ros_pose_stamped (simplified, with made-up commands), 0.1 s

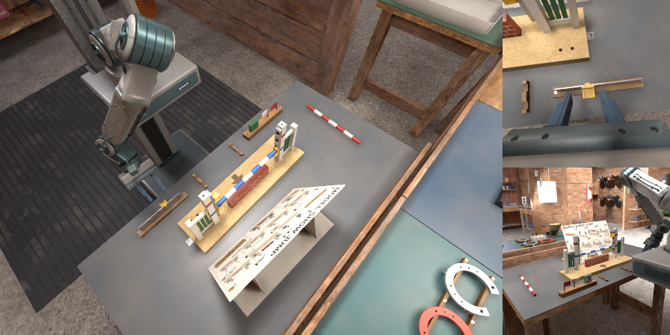R 416 -217 861, 53 -3 -85, -4 -100 0, 44. Base. Camera 933 -243 1686, -36 34 -87, 73 69 -3
pose: {position: {x: 0.4162, y: -0.2171, z: 0.8612}, orientation: {x: 0.961, y: -0.020, z: 0.275, w: 0.008}}
gripper: {position: 0.0440}
base: {forward: 0.0000, left: 0.0000, turn_left: 0.000}

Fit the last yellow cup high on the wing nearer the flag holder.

pose: {position: {x: 0.4130, y: -0.2208, z: 0.8489}, orientation: {x: 0.962, y: -0.001, z: 0.275, w: 0.003}}
base: {forward: -0.0002, left: 0.0000, turn_left: 0.000}
